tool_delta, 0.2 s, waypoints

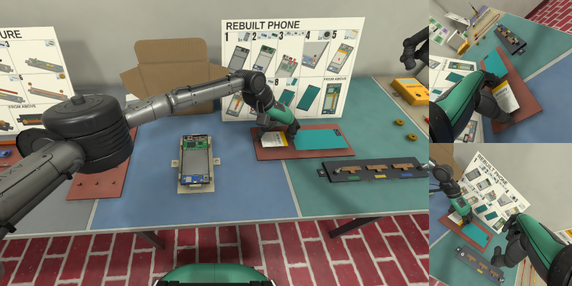R 358 204 294, 0 100 -1, -17 1 98, 24, tips 17 20 106, 16 73 108, 6 44 74, -10 40 66, -21 39 59. L 184 466 373, 0 100 0, -100 0 -5, 94, tips 15 8 124, 21 -101 126, 4 -101 126, -13 -101 122, -28 -100 105. Base. Head 0 45. Camera 494, 0 80 60, 100 0 0

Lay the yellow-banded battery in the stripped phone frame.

R500500500500500500499t500500500i500501500m500500500r500500500l500500500 L500500502500500500499t500500500i500500500m500499500r500499500l500499500 B500500500 E500499
